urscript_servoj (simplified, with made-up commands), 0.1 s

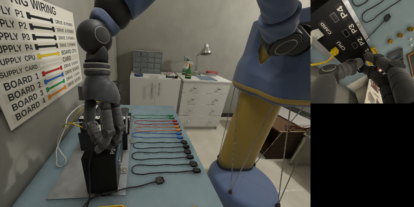R joints 143 45 120 82 36 35 78, 486 -1004 974, 26 6 -96, 52 83 19, 0, tips 0 -9 175, 15 13 178, -15 3 177. Torso joints 685. Base. Camera 787 -901 1231, -91 9 -41, 7 100 7
servoj([2.4983, 0.7930, 2.0905, 1.4281, 0.6274, 0.6076, 1.3587])
rq_move(255)
set_thumb([0.000, -0.009, 0.175])
set_index([0.015, 0.013, 0.178])
set_middle([-0.015, 0.003, 0.177])
set_torso([0.685])
set_base([0.000, 0.000, 0.0000])

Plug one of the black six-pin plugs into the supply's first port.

servoj([2.4904, 0.8005, 2.0977, 1.4272, 0.6251, 0.6010, 1.3569])
set_thumb([0.000, 0.002, 0.170])
set_index([0.015, -0.001, 0.173])
set_middle([-0.015, -0.004, 0.174])
set_base([0.000, 0.000, -0.0001])
